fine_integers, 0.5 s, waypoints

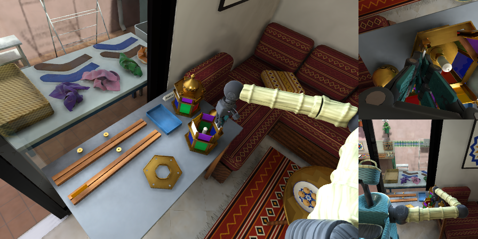R 571 -578 161, 0 0 -100, 40 92 0, 2. Base. Camera 278 83 948, 42 -48 -77, -63 -76 13
57053,-57760,16111,-6375,-30720,65,194,0,0,0

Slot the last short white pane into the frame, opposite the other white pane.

57046,-57743,15644,-6375,-30736,77,1594,-3,1,-4
